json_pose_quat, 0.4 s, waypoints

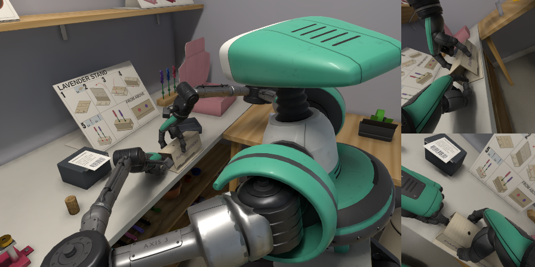R 501 -117 57, -24 1 -97, 97 -3 -24, 62, tips 15 10 125, 24 87 126, 7 87 125, -10 42 57, -22 42 52. L 502 -4 0, 4 -15 -99, -29 94 -16, 0, tips 32 -78 94, 29 -110 121, 6 -40 64, -10 -37 59, -22 -37 55. Base. Camera 45 533 556, 41 -77 -49, -89 -47 -2
{"right": {"position": [0.501, -0.117, 0.057], "rotation": [0.089, -0.712, -0.691, 0.083], "gripper": 0.062, "thumb": [0.015, 0.010, 0.125], "index": [0.024, 0.087, 0.126], "middle": [0.007, 0.087, 0.125], "ring": [-0.010, 0.042, 0.057], "little": [-0.022, 0.042, 0.052]}, "left": {"position": [0.502, -0.004, 0.000], "rotation": [0.009, -0.150, 0.985, -0.080], "gripper": 0.000, "thumb": [0.032, -0.078, 0.094], "index": [0.029, -0.110, 0.121], "middle": [0.006, -0.040, 0.064], "ring": [-0.010, -0.037, 0.059], "little": [-0.022, -0.037, 0.055]}, "base": [0.000, 0.000, 0.000]}

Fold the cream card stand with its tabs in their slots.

{"right": {"position": [0.501, -0.116, 0.053], "rotation": [0.083, -0.713, -0.692, 0.076], "gripper": 0.046, "thumb": [0.016, 0.026, 0.123], "index": [0.023, 0.076, 0.126], "middle": [0.007, 0.076, 0.124], "ring": [-0.010, 0.043, 0.057]}, "left": {"position": [0.501, 0.000, -0.014], "rotation": [0.006, -0.152, 0.987, -0.052], "index": [0.026, -0.090, 0.126], "little": [-0.022, -0.037, 0.056]}}
